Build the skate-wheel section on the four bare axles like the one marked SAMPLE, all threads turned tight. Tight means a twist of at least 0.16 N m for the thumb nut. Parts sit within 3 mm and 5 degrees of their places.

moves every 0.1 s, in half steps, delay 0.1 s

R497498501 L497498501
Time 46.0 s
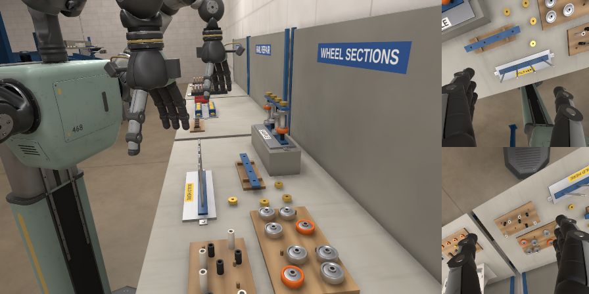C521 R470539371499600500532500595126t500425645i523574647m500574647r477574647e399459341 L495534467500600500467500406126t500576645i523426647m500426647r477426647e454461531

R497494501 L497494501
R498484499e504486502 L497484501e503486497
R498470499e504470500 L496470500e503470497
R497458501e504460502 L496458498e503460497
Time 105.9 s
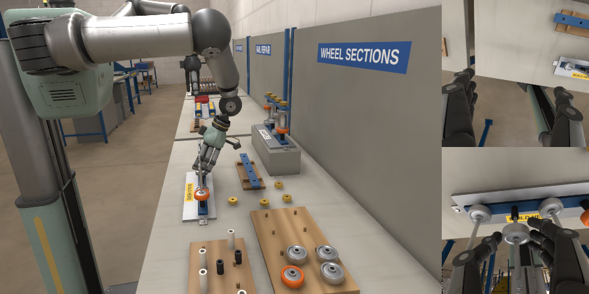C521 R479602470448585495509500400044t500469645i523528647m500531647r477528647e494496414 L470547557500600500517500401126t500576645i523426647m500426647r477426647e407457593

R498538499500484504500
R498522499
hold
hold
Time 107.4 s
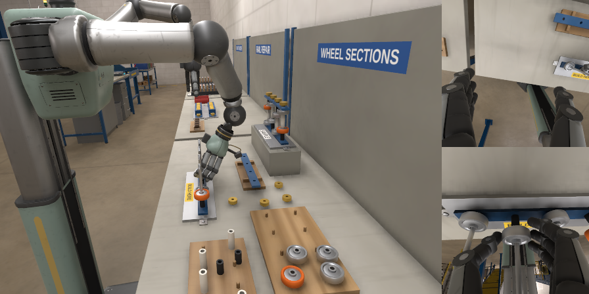C521 R479607470447584492516500401046t500469645i523529647m500532647r477528647e493499419 L470547557500600500517500401126t500576645i523426647m500426647r477426647e408457593

R501490498m500502500
R513474499502500490500t500496500i500504500m500503500r500504500
R525456502504498480500t500494500i500507500m500506500r500507500
R533442498504498474500t500494500m500504500
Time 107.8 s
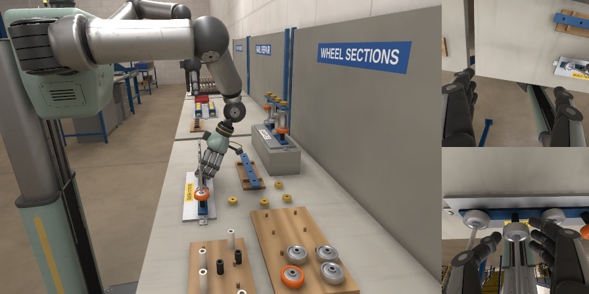C521 R483602471453588493516500401051t500466645i523532647m500535647r477532647e493494417 L470547557500600500517500401126t500576645i523426647m500426647r477426647e408457593

R534440490505500472500m500502500e498436467
R535448458503502477500
R536460422502504484500
R530476400503504486500
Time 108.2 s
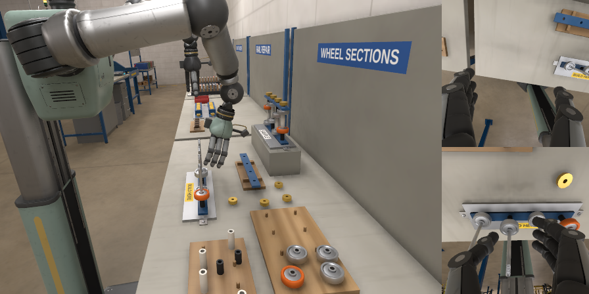C521 R491591463469595495515500401057t500462645i523536647m500537647r477536647e493482404 L470547557500600500517500401126t500576645i523426647m500426647r477426647e407458593

R521490390502504484500
R515500389501506483500
R512502391501508483500
R511506394502508484500e473510392
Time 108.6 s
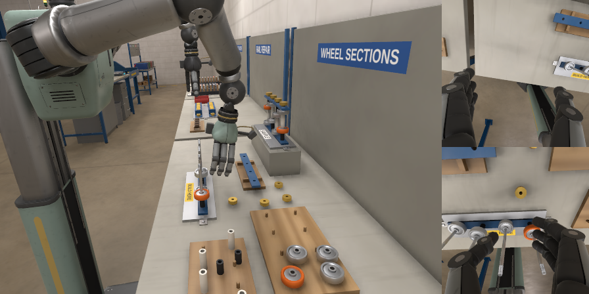C521 R496591439481598498510500400057t500462645i523536647m500537647r477536647e489478381 L470547556500600500517500401126t500576645i523426647m500426647r477426647e407458593

R511508394502508484500e467516396
R511512390500508485500e459524395
R510512387500508485500e449530397
R508514391501506483500e440536398
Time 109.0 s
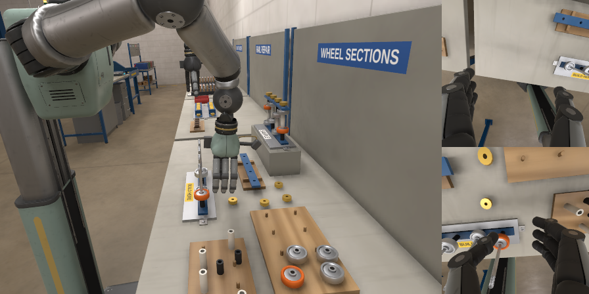C521 R499593416492600501504501400057t500462645i523536647m500537647r477536647e480483356 L470547557500600500517500401126t500576645i523426647m500426647r477426647e408457593

R507514393498506484500e435538404
R506514401497506490500e443528429
R506516412e449526445
R509516426500502500500e457526457
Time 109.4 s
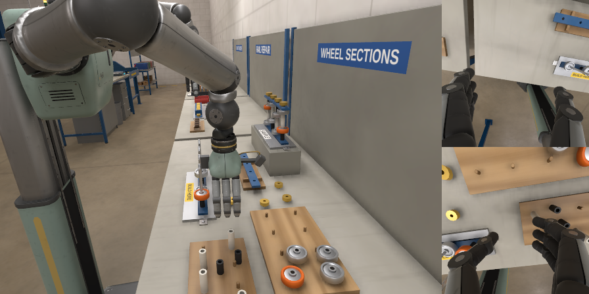C521 R501597394500600500500500400057t500462645i523536647m500537647r477536647e466490339 L470546556500600500517500401126t500576645i523426647m500426647r477426647e408457593

R505514441500502500500e467518469
R502508468e486510488
R499502491
hold
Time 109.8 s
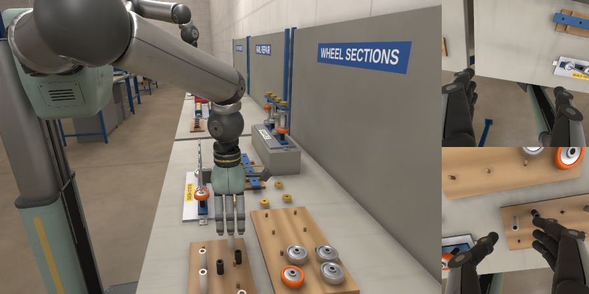C521 R502599386500600501499501400057t500462645i523536647m500537647r477536647e461493334 L470547556500600500517500401126t500576645i523426647m500426647r477426647e408457593

R497496501
R497498501t500502500i500498500m500498500r500498500
R497504501t500505500i500495500m500495500r500495500
R499510502t500509500i500491500m500491500r500491500
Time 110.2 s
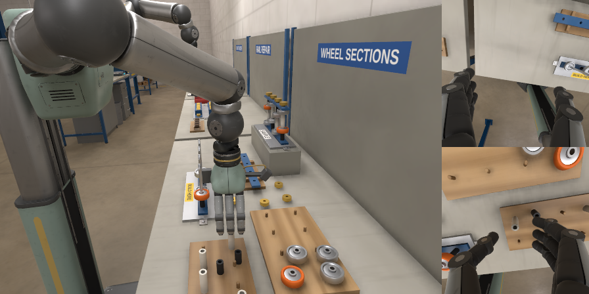C521 R502599386500600500499500400055t500463645i523535647m500535647r477535647e462493334 L470546556500600500517500401126t500576645i523426647m500426647r477426647e408457593

R499522502t500511500i500489500m500489500r500489500
R498530504t500512500i500488500m500488500r500488500
R498532504t500512500i500488500m500488500r500488500
R500528500t500512500i500489500m500488500r500489500
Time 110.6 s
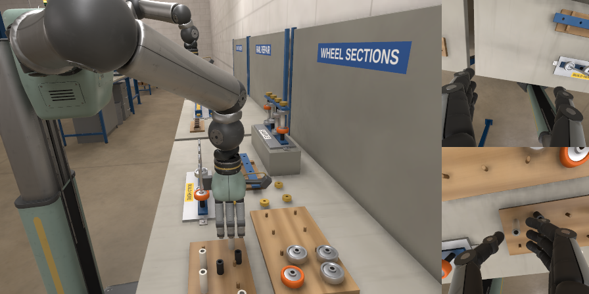C521 R502605387500600500499500400030t500475645i523522647m500523647r477522647e464495336 L470546556500600500517500401126t500576645i523426647m500426647r477426647e408457593

R496520498t500508498i500496499m500496499r500496499e506520502
R498508499t500501500i500499500m500499500r500499500e500518500
R498502499t500502500i500498500m500498500r500497500
Rt500505498i500497499m500497499r500497499
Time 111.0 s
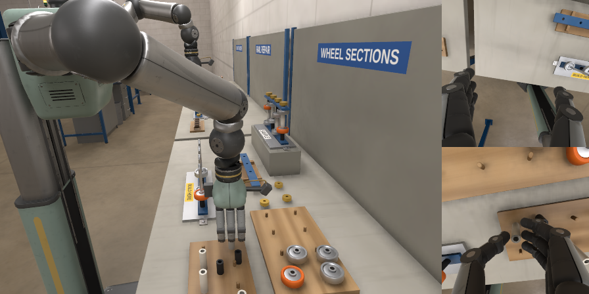C521 R502608386500600500499500400019t500481645i523517647m500518647r477517647e464498336 L470547556500600500517500401126t500576645i523426647m500426647r477426647e408457593

Rt500518493i500491497m500490497r500491497
Rt500501500i500498500m500498500r500499500
R497494501t500504499i500498500m500496499r500498500
R497488501t500510496i500496499m500489496r500495499
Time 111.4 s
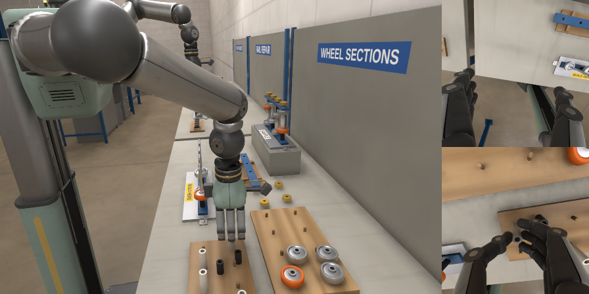C521 R502608386500600500499500400013t500486643i523513646m500516647r477512646e464498336 L470546556500600500517500401126t500576645i523426647m500426647r477426647e408457593

R498476499t500516493i500493497m500487495r500492497
R497462503t500512495i500495498m500489496r500494498
R491440518t500508497m500489497
R486422535t500503499i500501501m500490497r500501501e506466507
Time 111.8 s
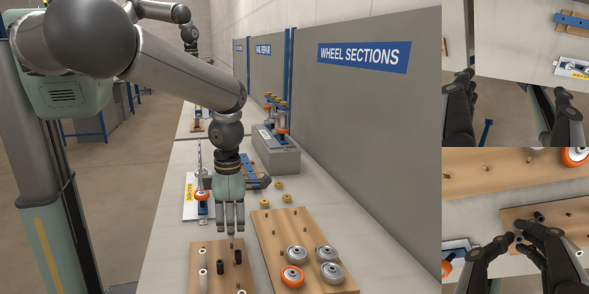C521 R502600388500600500499500400010t500491642i523507643m500518647r477506643e462495335 L470546556500600500517500401126t500576645i523426647m500426647r477426647e408457593

R478422554500502500500t500500501i500503502m500491498r500503502e519460521
R473428567500504500500t500498501i500504502m500492498r500504502
R471438575t500498501m500493498r500504501
R470442578500504500500t500498501i500503501m500495498r500503501e542450552
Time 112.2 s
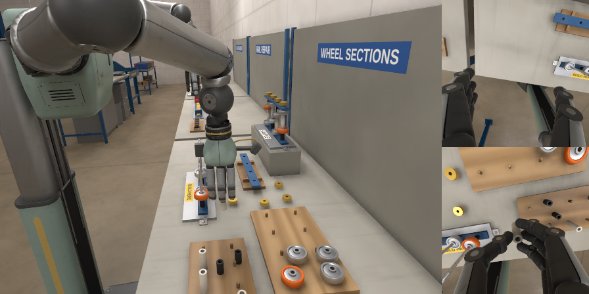C521 R496584402501600501498501400012t500487644i523510645m500516647r477509645e467488339 L470547556500600500517500401126t500576645i523426647m500426647r477426647e408457593

R469444580r500503501e542434561
R468448582499504502500t500499500i500502501e541442562
R466452583499506502500e538442570
R467454586502506501500m500498499e534444575
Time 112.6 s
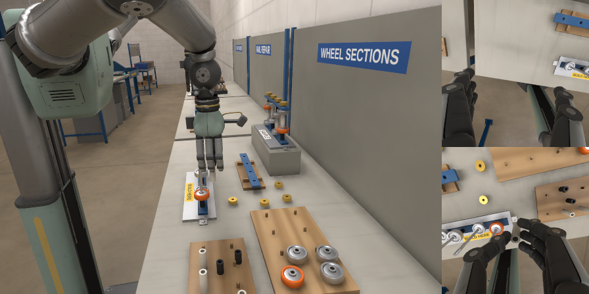C521 R490573419500600500494500400013t500484645i523512646m500515646r477512646e475474353 L470547556500600500517500401126t500576645i523426647m500426647r477426647e408457593

R467458586502504501500i500501500m500498500r500501500e532456576
R464464587502504501500m500499500
R466472583
R469480580500502500500
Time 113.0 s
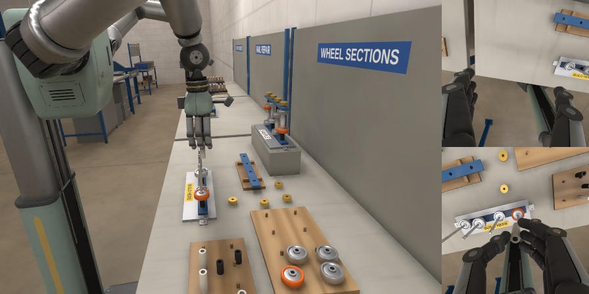C521 R483565438500600500491500400013t500484645i523513646m500515647r477512646e482466370 L470547557500600500517500401126t500576645i523426647m500426647r477426647e408457593

R475496567t500502499m500498499
R477508551r500499500
R488508525t500503499i500499500m500497499
R496502505
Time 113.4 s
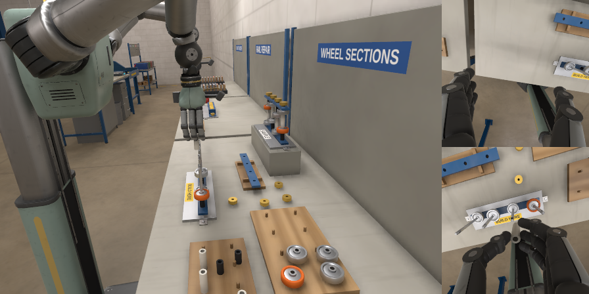C521 R478566450500600499491499400013t500485644i523513646m500515647r477512646e486465383 L470547557500600500517500401126t500576645i523426647m500426647r477426647e408457593

hold
hold
R499500497502500501500
R498500499t500501500
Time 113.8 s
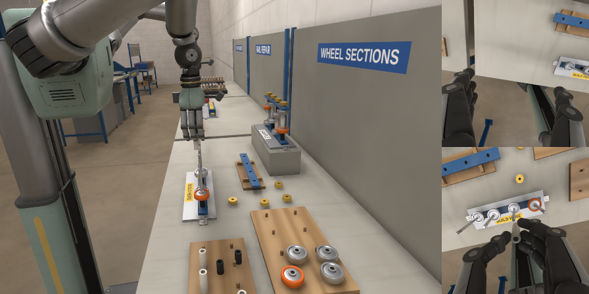C521 R478566450500600500491500400012t500485644i523512646m500515647r477512646e486466382 L470546556500600500517500401126t500576645i523426647m500426647r477426647e408457593

R502508501503500499500i500501500
R507522503503500497500m500498499r500501500e505510504
R507528503503500497500t500501500
R502522501
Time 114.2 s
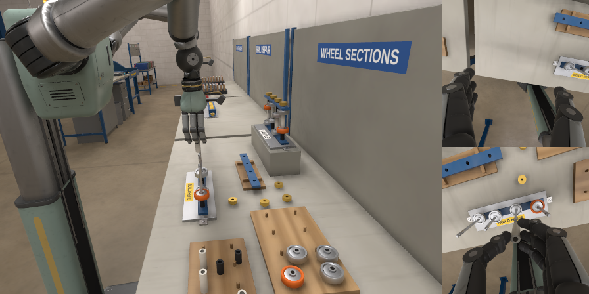C521 R480570451501600502490502400013t500485645i523513646m500515646r477512646e487468383 L470547557500600500517500401126t500576645i523426647m500426647r477426647e408457593

R498518499m500498500
R497522497t500501500
R497534497
R498552499497500501500
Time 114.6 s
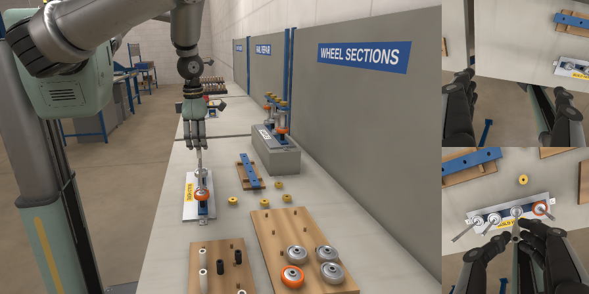C521 R480576451501600502491502400013t500484645i523513646m500515647r477512646e489472384 L470547557500600500517500401126t500576645i523426647m500426647r477426647e408457593

R500564500
R499566497497500501500
R499564497
R498566499t500500499e511542515
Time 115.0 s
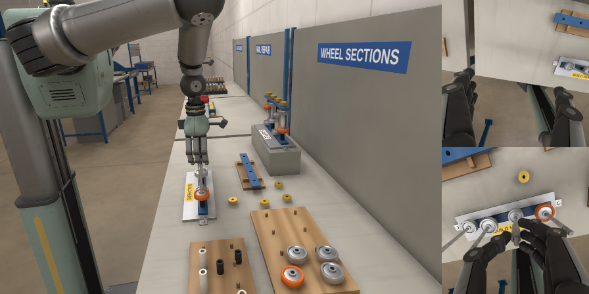C521 R480590451500600500491500400013t500485645i523513646m500515647r477512646e492481388 L470547557500600500517500401126t500576645i523426647m500426647r477426647e408457593

R498560499e508538516
R498548499
R499532497m500498499
Rt500503500i500499500m500497499r500499500
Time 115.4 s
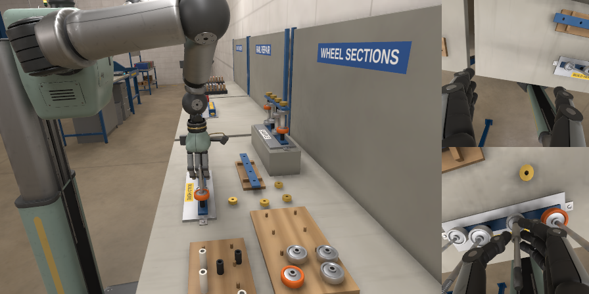C521 R480601451500600500490500400013t500484644i523513646m500515647r477512646e493489391 L470547557500600500517500401126t500576645i523426647m500426647r477426647e408457593

hold
R496498498
hold
Rt500501500m500498500
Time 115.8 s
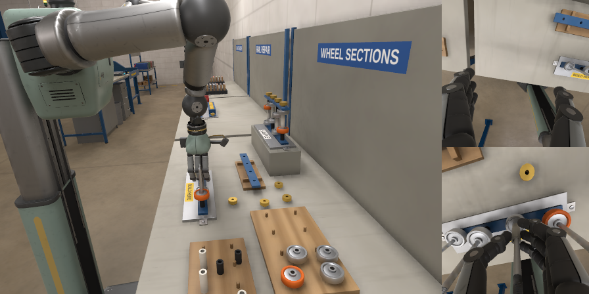C521 R480601451500600500490500400012t500486645i523512646m500515647r477512646e493489391 L470547557500600500517500401126t500576645i523426647m500426647r477426647e408457593

R499498497t500499500m500499500
Ri500501500m500501500r500501500
Rt500498500i500502500r500502500
R498496499m500501500
R498494499t500498500i500503500m500502500r500503500
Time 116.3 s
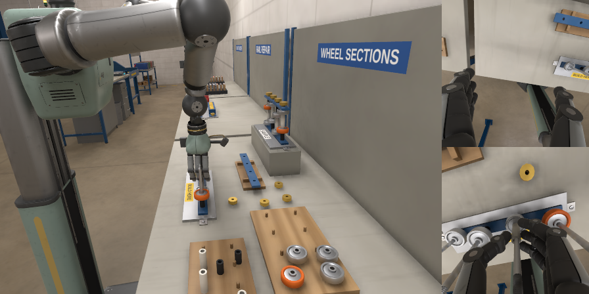C521 R480601451500600500490500400015t500484645i523514646m500516647r477513646e493489391 L470547557500600500517500401126t500576645i523426647m500426647r477426647e408457593

R508480497t500495500i500506500m500505500r500506500
R526456494t500491500i500509500m500508499r500510500
R543436490t500489500i500511500m500510499r500512500
R553424483500502500500t500490500i500510501m500508500r500511501
